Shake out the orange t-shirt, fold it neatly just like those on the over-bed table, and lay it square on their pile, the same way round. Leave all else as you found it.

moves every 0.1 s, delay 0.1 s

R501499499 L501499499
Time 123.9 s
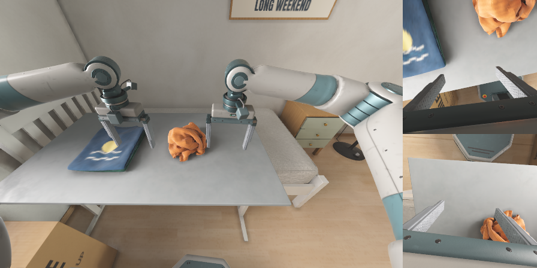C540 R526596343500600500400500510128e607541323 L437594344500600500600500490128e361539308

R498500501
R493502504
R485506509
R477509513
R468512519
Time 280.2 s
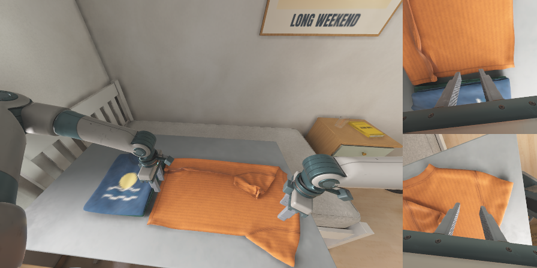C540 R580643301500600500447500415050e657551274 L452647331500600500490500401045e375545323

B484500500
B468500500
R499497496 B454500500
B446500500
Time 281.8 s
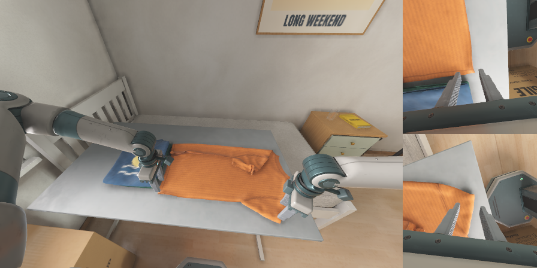C540 R580643301500600500447500415050e657551275 L452647331500600500490500401045e375545323

hold
hold
R499500503500502500500 L500499503
R498500508500505500500 L501500509500500500503
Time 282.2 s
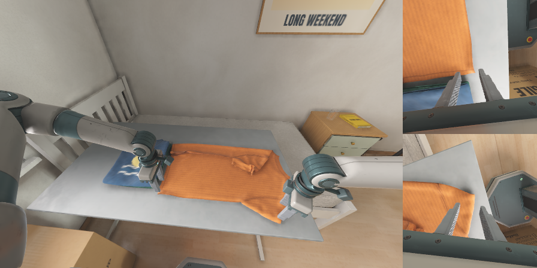C540 R580643301500600500447500415050e656551275 L452647331500600500490500401045e375545323

R497501515500510500500 L502501518
R496502521500513500500 L503502525500500500504
R495503528500518500500 L504502533
R494504534500521500500 L505502539500500500503
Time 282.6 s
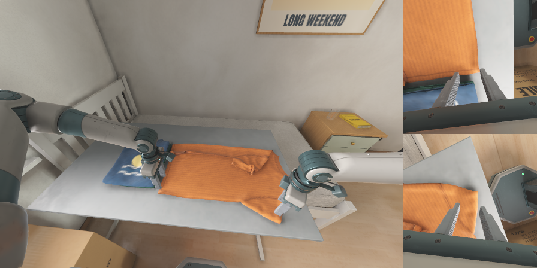C540 R579644309500600500434500425050e655551278 L454648340500600500490500401055e377545324

R493504538501523500500 L505502543
R493504539501524500497 L505503545501500500503e517500512
R493504539501524500500 L505503545
R494504540501525500500e485500523 L505502545501500500504
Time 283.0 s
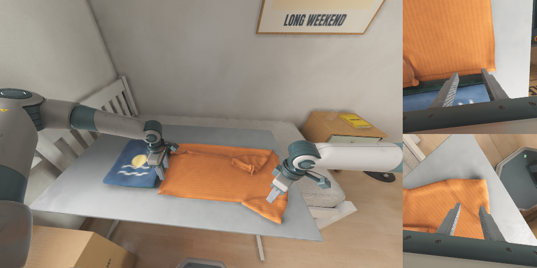C540 R577645319500600500419500441047e650552285 L455649352500600500490500401058e382545327

R493504540500525500500 L505502545
R493504540500525500500 L505502546501500500503
R493505540500524500500 L506503546
R493505539501524500500 L505503546501500500503
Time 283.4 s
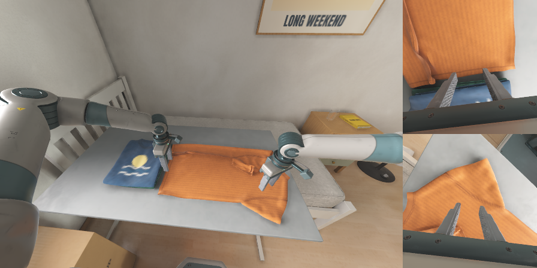C540 R575648333500600499405500468047e645553293 L457651368500600500490500401068e388547331

R493504539501524500500 L505503545
R494504539501524500500e482504522 L505502545501500500504
R493504540501524500500e481504522 L506502545
R494504539501524500500e479504522 L505502545e529510514
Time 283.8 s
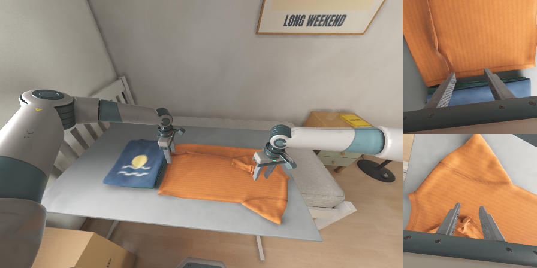C540 R573650344500600499400500490047e640555299 L458651380500600500489500401072e395550335

R494504536501522500500e481504521 L505502541e528510513
R495503531501520500500 L504501536501500500503e527508512
R496502524501515500500 L503501527
R496501517501511500500 L503500520
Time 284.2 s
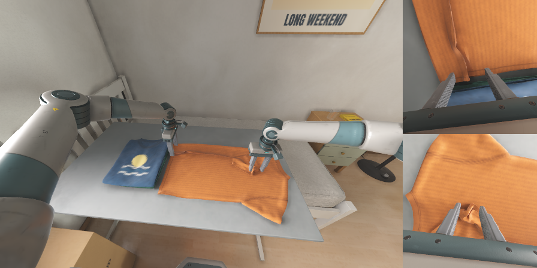C540 R572650355500600500401500513047e634555304 L460652392500600500489500401075e402552338

R498500510500507500500 L502500512
hold
hold
hold
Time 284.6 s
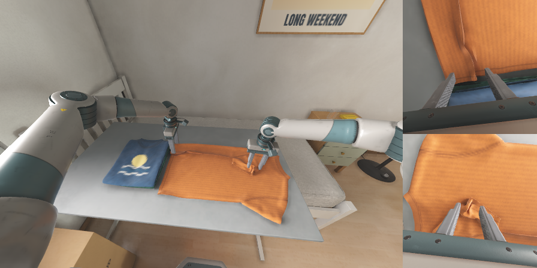C540 R571651358500600499402500519047e633555306 L461652396500600500489500401075e405553339

hold
R499504499501502500496 L499504498501500500503
R499510499501504500491 L498510498501500500507
R499519498500506500500 L497519496501500499500
R498525498500508500500 L497525495502500499503
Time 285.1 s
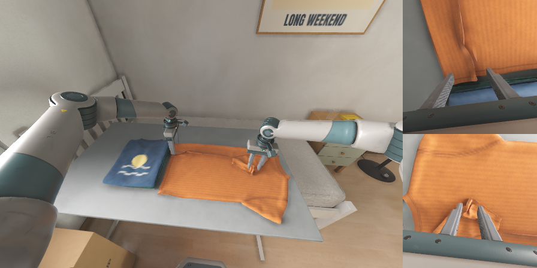C540 R571653358500600500402500522038e633557306 L460654395500600501489501401082e404554339

R498525498500508500500 L497526495
R499522499500508500500 L497522495502500500500
R499515499 L498515497
R500511498500503500497 L499511498
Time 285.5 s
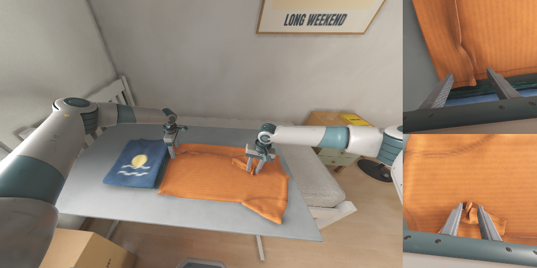C540 R571661357500600499405500530038e631561307 L459662394500600503489503401085e403558338

R500507499 L500508499e506504502
R500506499 L500506499e506503502
L500504499
R499502499501500500493 L499502499501500500503
